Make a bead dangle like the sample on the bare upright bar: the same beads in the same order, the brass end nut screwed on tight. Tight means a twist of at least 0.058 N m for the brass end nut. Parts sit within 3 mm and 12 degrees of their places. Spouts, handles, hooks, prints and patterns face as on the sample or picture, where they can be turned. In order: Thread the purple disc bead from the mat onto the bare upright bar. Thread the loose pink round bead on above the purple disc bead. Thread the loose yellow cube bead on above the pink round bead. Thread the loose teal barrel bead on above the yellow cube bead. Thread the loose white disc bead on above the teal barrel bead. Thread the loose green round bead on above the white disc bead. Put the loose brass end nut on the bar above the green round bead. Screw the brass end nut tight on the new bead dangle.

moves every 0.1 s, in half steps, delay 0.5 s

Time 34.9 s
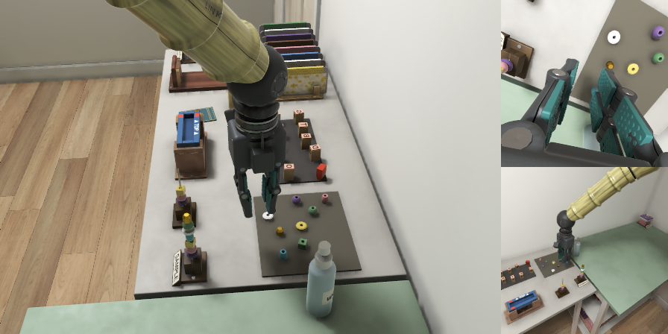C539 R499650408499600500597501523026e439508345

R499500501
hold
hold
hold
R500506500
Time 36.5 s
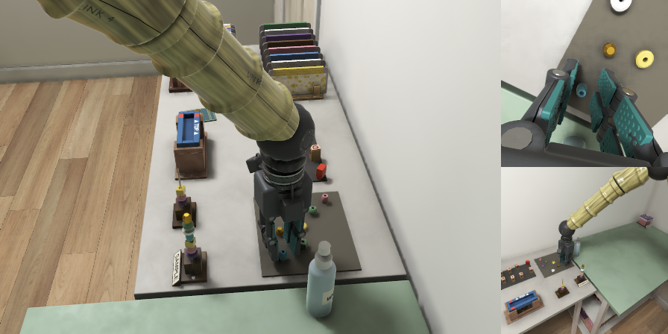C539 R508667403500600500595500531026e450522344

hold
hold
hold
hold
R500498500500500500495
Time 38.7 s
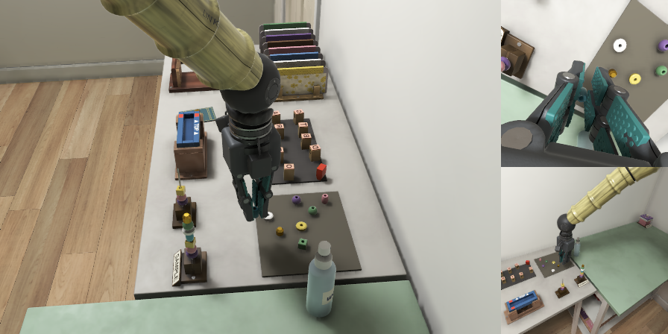C539 R494649411500600500595500531012e439507346

R435474542
R452490528
R470500518
hold
R497502503
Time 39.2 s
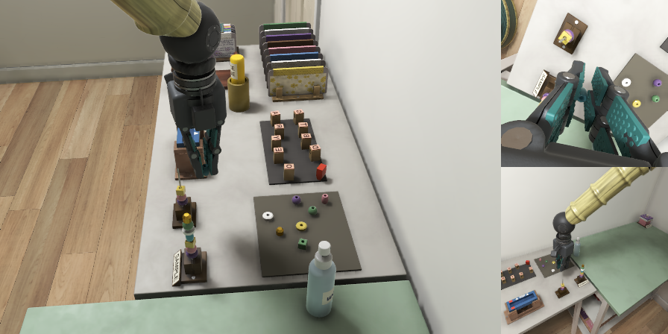C539 R473637424500600500595500531012e425496353

hold
hold
R499506499
R500516497
R500522497
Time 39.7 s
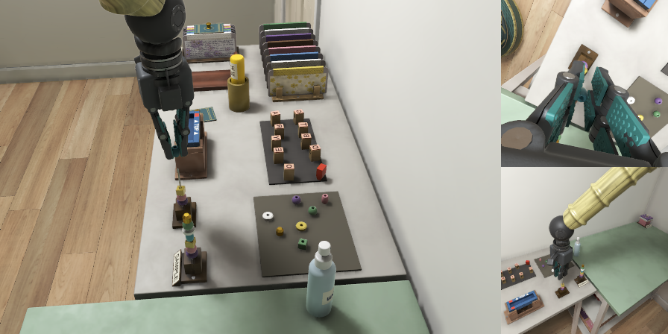C539 R462634431500600500595500531012e418493357

R500522497
R499520499
R500520500
R500524500
R500530500
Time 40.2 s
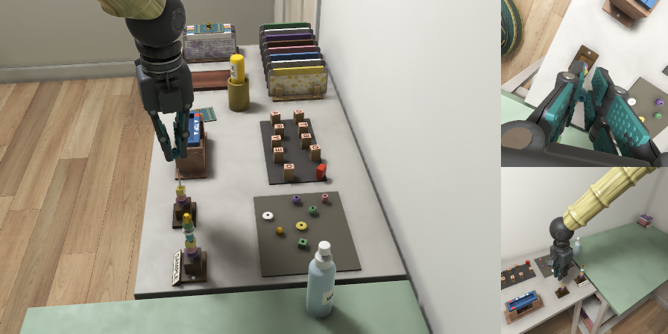C539 R462636431500600500595500531012e419493358

R499540501
R499544501
R500536500
R499522499
R497512500
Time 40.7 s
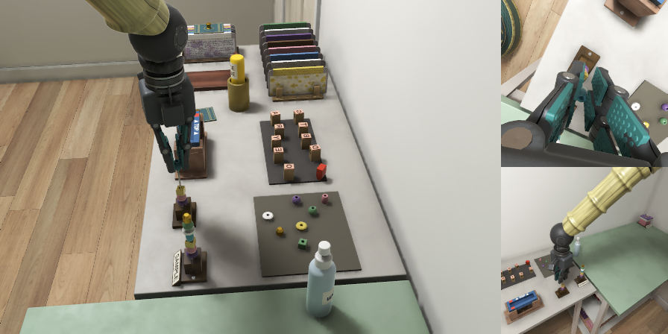C539 R462642431500600500595500531012e421496360

R499506501
R500504500
hold
hold
hold
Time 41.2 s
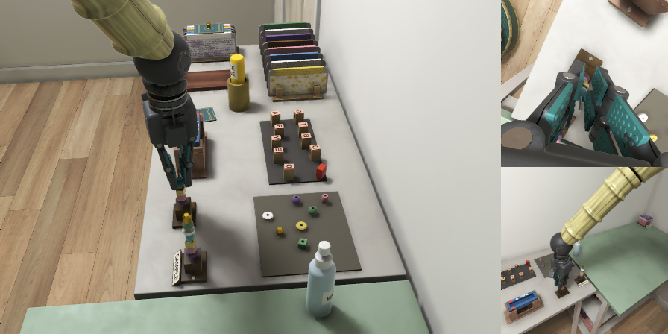C539 R462651431500600500595500531012e424501365

R500502500500500500521
hold
hold
hold
R499492501
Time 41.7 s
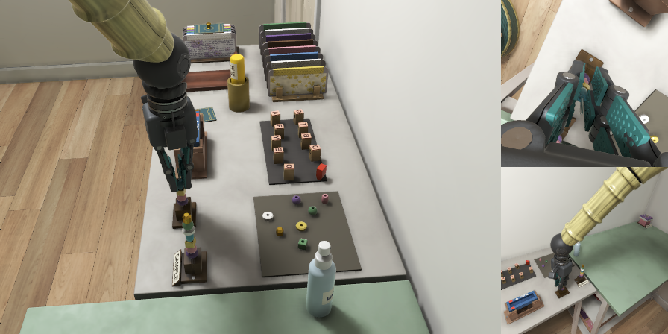C539 R462652431500600500595500531012e424502365

R499478501
R503456500
R510430499
R534432497
R569458496
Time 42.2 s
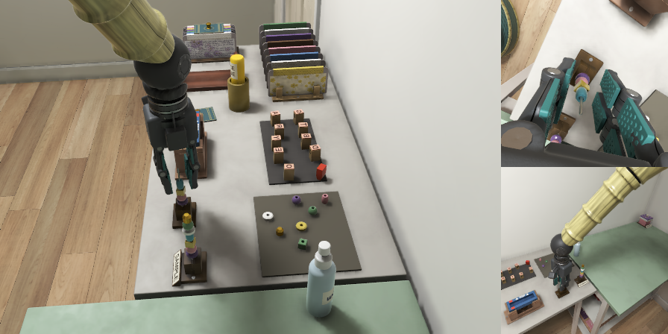C539 R462653431500600500595500531033e424502365

R596498495
R602530495
R595550494
R586562494
R578568494
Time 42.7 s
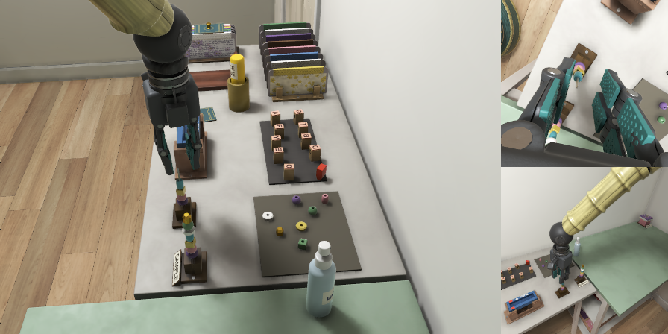C539 R465640430500600501595500531033e422496359

R568574495
R550566496
R524546499
R507524501
R501508501
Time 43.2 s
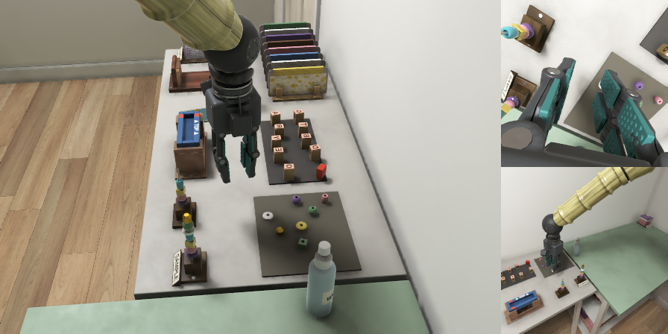C539 R490647429499600500595501531033e437510358

hold
hold
hold
R497506500
R497512500
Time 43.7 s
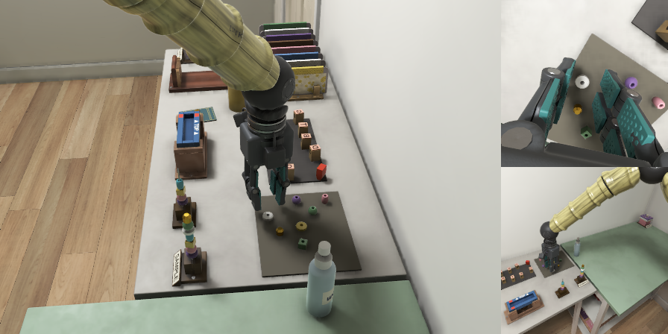C539 R502661428499600500595501531033e445523360

R499518499
R499520499
R499522499
R499522499
R500518500
